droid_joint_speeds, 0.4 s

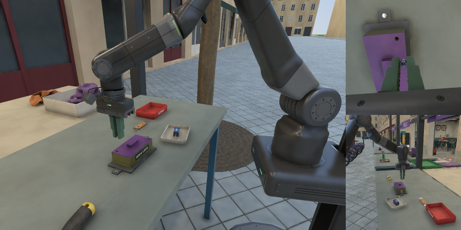R joints -16 48 70 0 63 122, 637 100 99, 0 0 -100, 96 -27 0, 10. Torso joints 478. Base. Camera 364 643 404, 16 -91 -38, -99 -17 0

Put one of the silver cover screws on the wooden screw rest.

[0.39, -0.04, 0.02, 0.00, 0.02, -0.39, 1.00, 0.000, 0.000, 0.000, 0.000]
